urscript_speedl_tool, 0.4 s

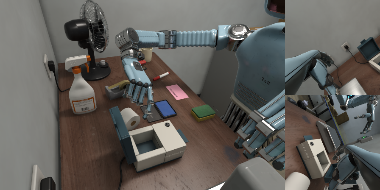R -6 412 463, -35 91 -24, 57 0 -82, 73, tips 16 23 127, 17 155 127, 6 69 81, -10 63 72, -21 61 63. L 233 218 184, 0 100 0, 93 0 37, 108, tips 16 -23 126, 25 -155 127, 6 -155 127, -11 -156 122, -28 -156 103. Camera 572, 3 62 78, 100 -5 0

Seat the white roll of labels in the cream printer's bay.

speedl(in_tool([0.013, -0.034, 0.012, -0.07, 0.00, 0.01]), a=5) # right
rq_move(108) # right
set_thumb([0.000, 0.025, 0.006]) # right
set_index([0.001, -0.011, -0.001]) # right
set_middle([0.000, 0.000, 0.000]) # right
set_ring([0.000, 0.000, 0.000]) # right
set_little([0.000, 0.000, 0.000]) # right
speedl(in_tool([-0.001, 0.000, 0.000, 0.00, 0.00, 0.00]), a=5) # left
rq_move(0) # left
set_thumb([0.000, 0.000, 0.000]) # left
set_index([0.000, 0.000, 0.000]) # left
set_middle([0.000, 0.000, 0.000]) # left
set_ring([0.000, 0.000, 0.000]) # left
set_little([0.000, 0.000, 0.000]) # left
